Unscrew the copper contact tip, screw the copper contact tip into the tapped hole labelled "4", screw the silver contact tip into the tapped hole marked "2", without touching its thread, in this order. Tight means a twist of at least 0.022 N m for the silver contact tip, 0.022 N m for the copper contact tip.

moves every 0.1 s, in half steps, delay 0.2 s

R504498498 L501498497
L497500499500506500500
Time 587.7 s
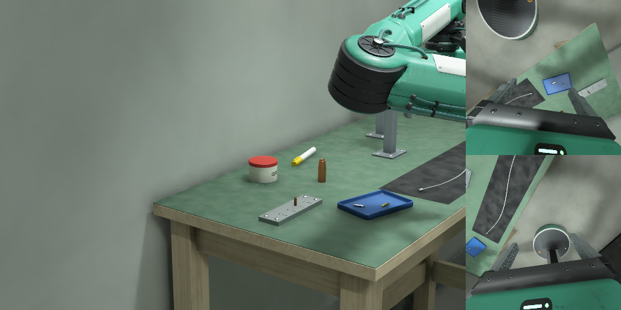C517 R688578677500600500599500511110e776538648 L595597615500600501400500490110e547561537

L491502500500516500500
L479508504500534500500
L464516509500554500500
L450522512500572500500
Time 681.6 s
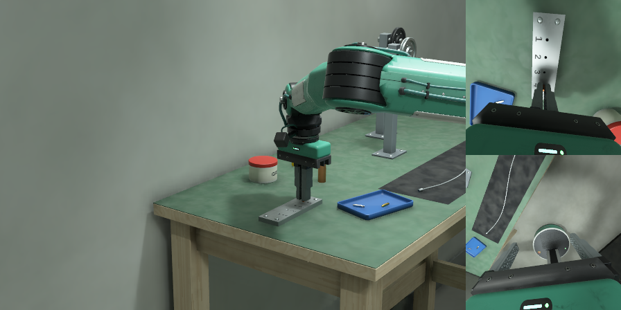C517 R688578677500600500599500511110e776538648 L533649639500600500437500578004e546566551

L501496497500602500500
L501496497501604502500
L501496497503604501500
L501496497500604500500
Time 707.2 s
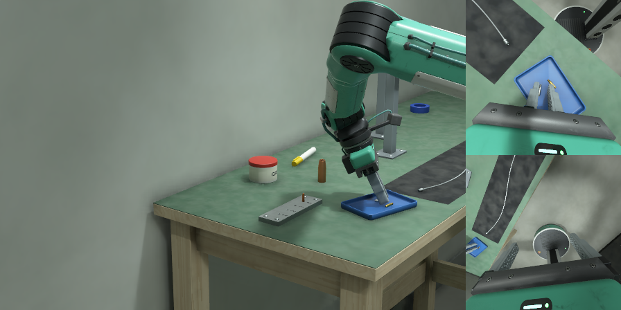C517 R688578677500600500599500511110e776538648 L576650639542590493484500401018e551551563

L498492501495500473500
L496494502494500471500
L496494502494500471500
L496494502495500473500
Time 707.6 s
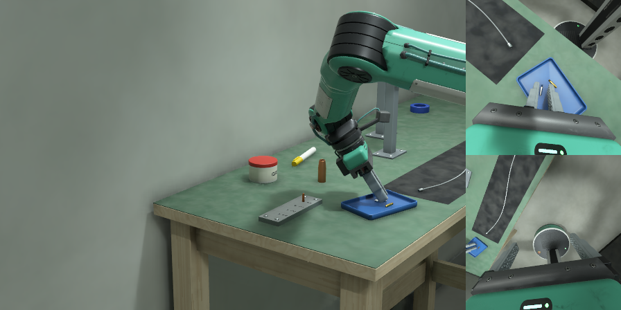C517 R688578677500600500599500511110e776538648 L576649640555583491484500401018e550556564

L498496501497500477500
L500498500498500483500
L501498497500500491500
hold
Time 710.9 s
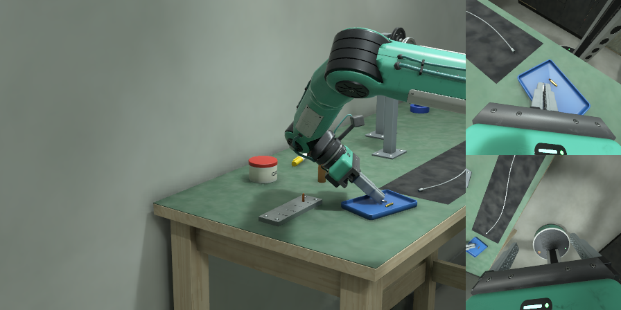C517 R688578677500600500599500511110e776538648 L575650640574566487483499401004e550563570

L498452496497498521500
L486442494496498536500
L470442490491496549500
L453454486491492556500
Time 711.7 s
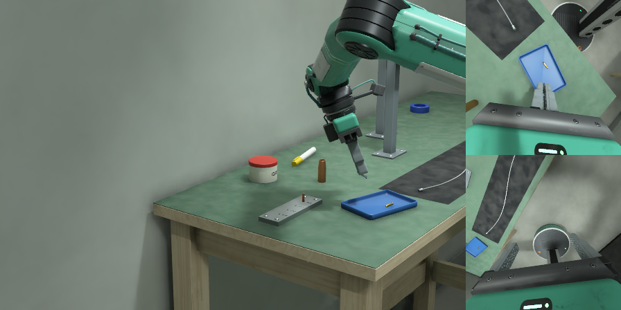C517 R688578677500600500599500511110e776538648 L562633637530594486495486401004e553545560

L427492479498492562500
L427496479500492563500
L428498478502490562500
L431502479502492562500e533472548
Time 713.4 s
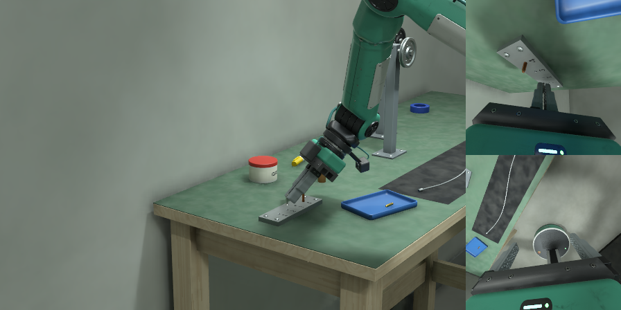C517 R688578677500600500599500511110e776538648 L524644628435575485522499403004e566529579

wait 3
L502498499
L503502501501500502500
L504506503503500501500
L503508501
L501506497
L503502496
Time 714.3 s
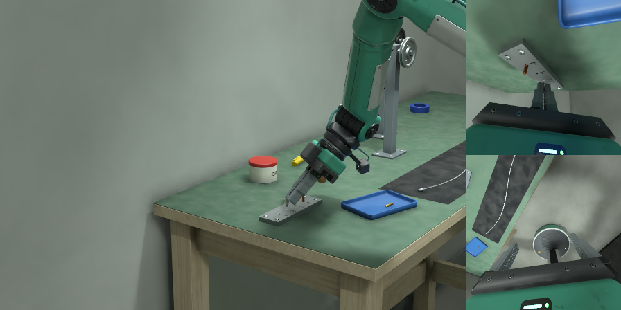C517 R688578677500600500599500511110e776538648 L525646628435575485522500403004e565530580

L504500498
L502502499
L502502499
L502502499
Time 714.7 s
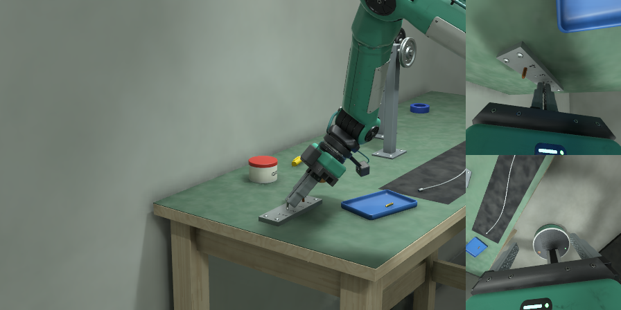C517 R688578677500600500599500511110e776538648 L525647628435575485522500403004e565531580

L502502499
L502496499
hold
hold
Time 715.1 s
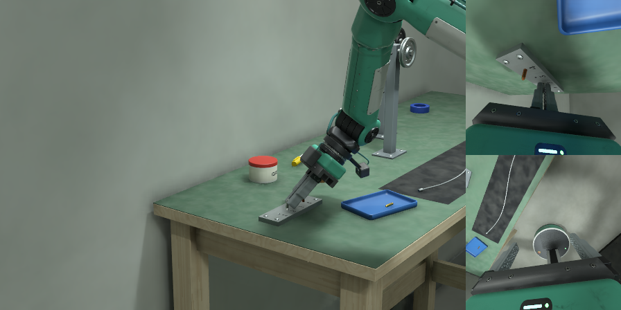C517 R688578677500600500599500511110e776538648 L525647628435574485522500403004e565532581

hold
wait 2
L503498496500518500500
L503498496500534500500
L503498496500538500500
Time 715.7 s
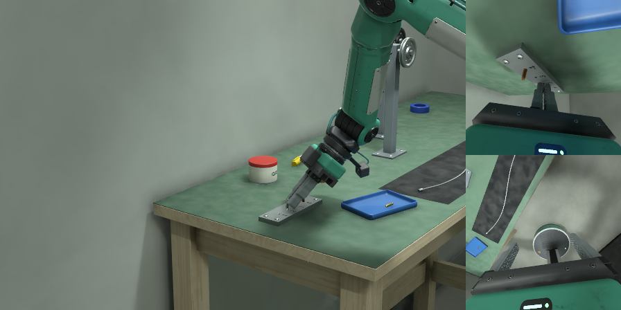C517 R688578677500600500599500511110e776538648 L525647628435575486521500402004e565532580

L503498496500538500500e496492475
L503498496500538500500
L503498496500534500500
L503500496500522500500
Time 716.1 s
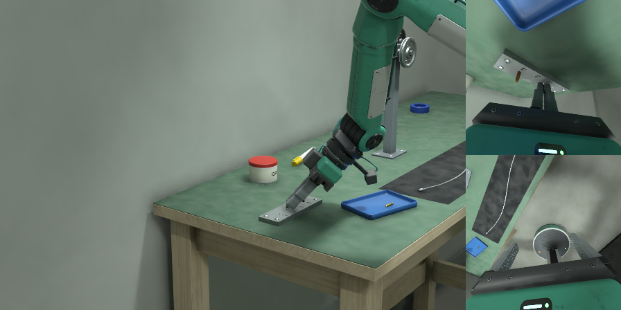C517 R688578677500600500599500511110e776538648 L525647628434575506491500400004e564529574

hold
hold
hold
L503496496
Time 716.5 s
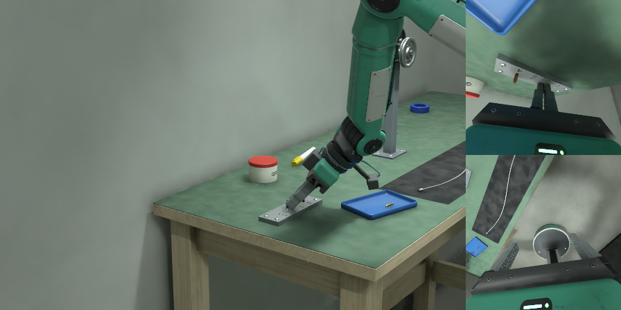C517 R688578677500600500599500511110e776538648 L525647628435574515478500402004e562529568

L503492496
hold
hold
hold
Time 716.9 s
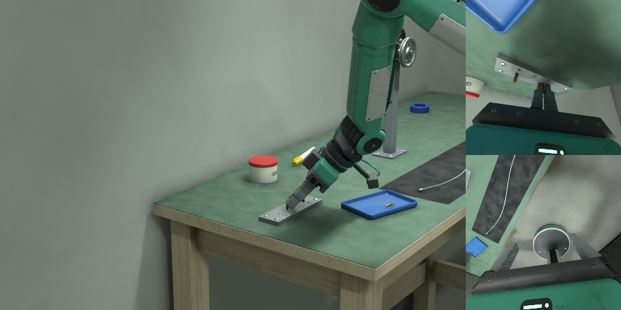C517 R688578677500600500599500511110e776538648 L525647628435575515478500402004e563528568

hold
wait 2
L500498500
hold
hold
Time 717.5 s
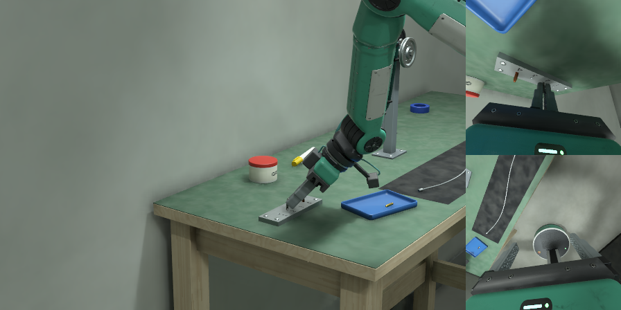C517 R688578677500600500599500511110e776538648 L525647628435575514478500402004e563528568

L502500499
L502502499e501504511
hold
hold
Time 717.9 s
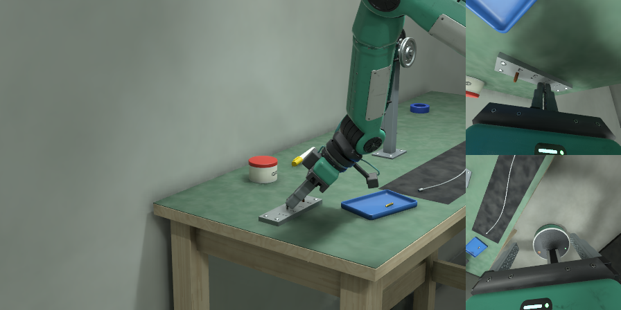C517 R688578677500600500599500511110e776538648 L524647628435575514478500402004e563528568

L501500497500516500500
L501500497500532500500
L500500496502538499500e490502462
L500500496500538500500
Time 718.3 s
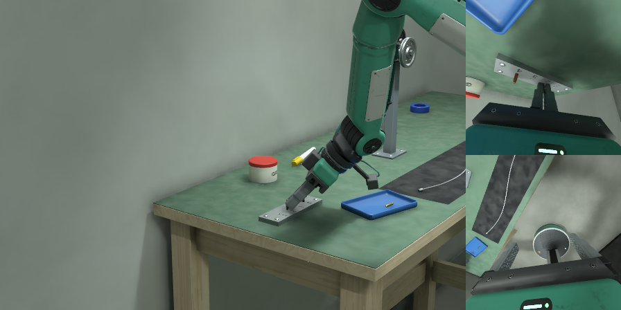C517 R688578677500600500599500511110e776538648 L524647628435574517474500403004e563528567

L501500497497538499500
L501502497497538499500
L500502496500538500500
L500502496500534500500
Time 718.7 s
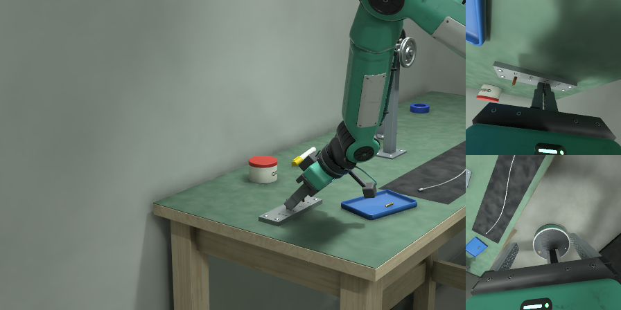C517 R688578677500600500599500511110e776538648 L524647628443574536447500415004e561528558

L500502496497522499500
hold
L501502497498500501500
hold
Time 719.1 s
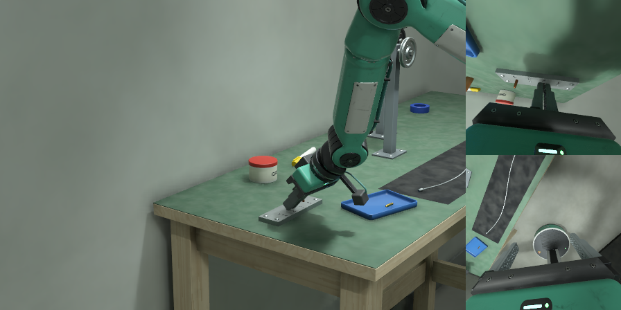C517 R688578677500600500599500511110e776538648 L524647627454574549428501431004e559530548

hold
L501498497
L501494497
hold
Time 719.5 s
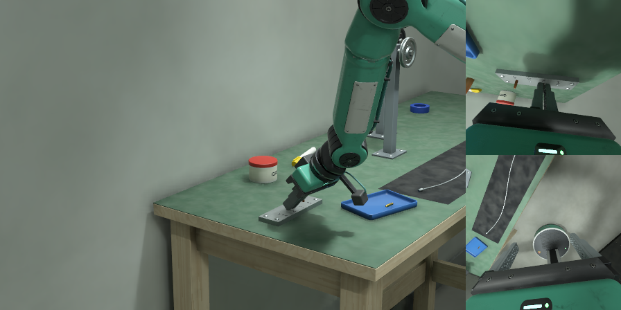C517 R688578677500600500599500511110e776538648 L524647627453574548428500431004e559530548

hold
hold
hold
hold
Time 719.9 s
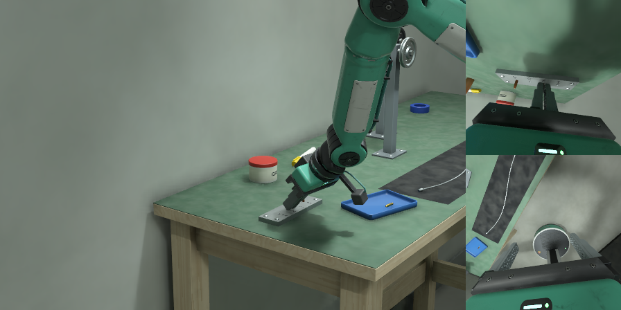C517 R688578677500600500599500511110e776538648 L524647627454575548428500431004e559529549

hold
hold
L503496496500500500500
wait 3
L501496497500500500513
hold
L504498498
L504498498
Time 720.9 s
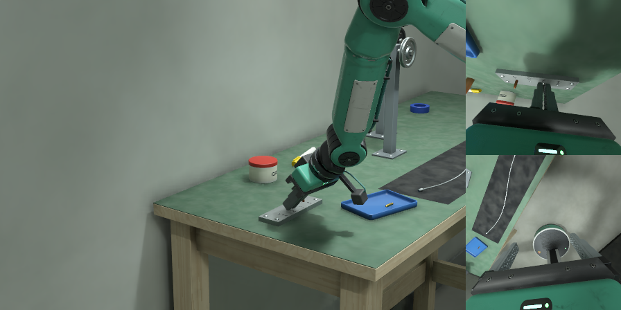C517 R688578677500600500599500511110e776538648 L524647627454575548428500431014e559529548

hold
hold
L502496499501490502500
L502494499501480502500
L502494499500466500500
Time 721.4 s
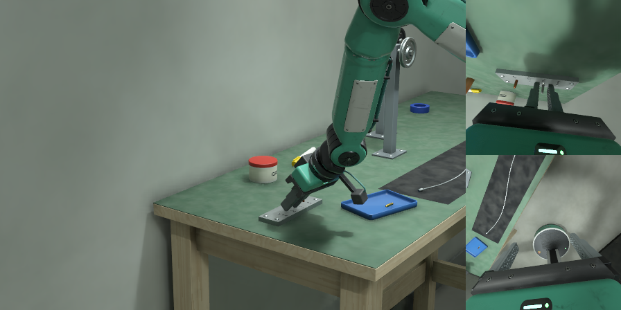C517 R688578677500600500599500511110e776538648 L524647627454575548428500431017e559529549

L503496501500448500500e513492570
L503498501500434500500
L503498501499428498500e518500589
L502496499497424490500
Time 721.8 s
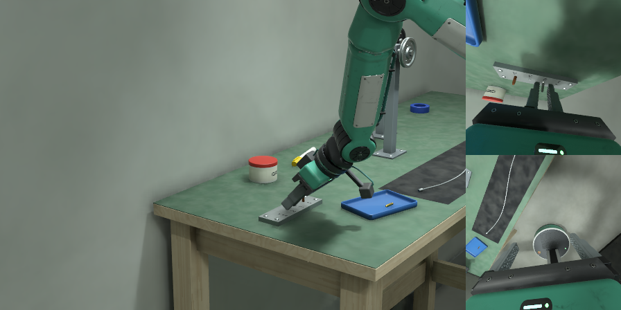C517 R688578677500600500599500511110e776538648 L524647628443574535448500414017e561528557

L504496500497424481500
L503498501503424474500
L502498499508424471500
L501498497511424470500
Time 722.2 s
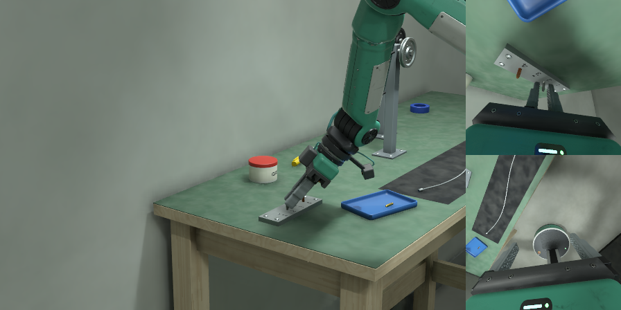C517 R688578677500600500599500511110e776538648 L524647628439579499503500400017e564528573

L500496496514424470500
L501496497519424475500e475538481
L501496497522424477500
L501496497527424482500
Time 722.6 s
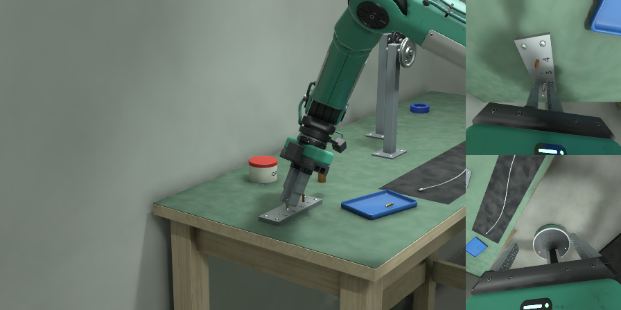C517 R688578677500600500599500511110e776538648 L524647628466591477557501418017e559536571

L500498496529426486500
L500498496529434490500e485516456
L500496496528442493500
L503496496521458496500
